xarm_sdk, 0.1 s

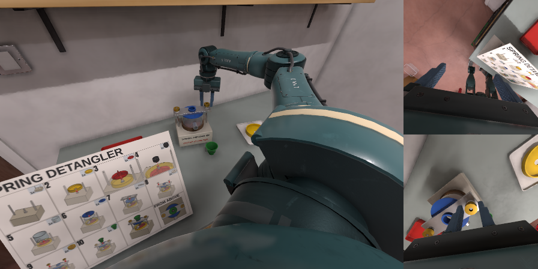R 465 -578 188, 0 1 -100, -86 -50 -1, 34. L 464 230 390, 0 0 -100, 0 -100 0, 110. Base. Head -51 41. Camera 82 -65 556, 47 -58 -66, -78 -63 0
right.set_servo_cartesian([464.6, -578.1, 187.6, -179.6, 0.3, -59.8])
right.set_gripper_position(264)
left.set_servo_cartesian([463.6, 229.8, 389.6, 180.0, 0.0, 0.0])
left.set_gripper_position(850)
base.move(0.0, 0.0, 0.0)
head.move(-51.2, 41.5)

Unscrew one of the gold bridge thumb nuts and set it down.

right.set_servo_cartesian([464.5, -578.0, 187.4, -179.5, 0.3, -87.3])
left.set_servo_cartesian([463.6, 229.9, 389.8, 180.0, 0.0, 0.0])
base.move(-0.2, -0.1, 0.0)
head.move(-51.0, 41.4)
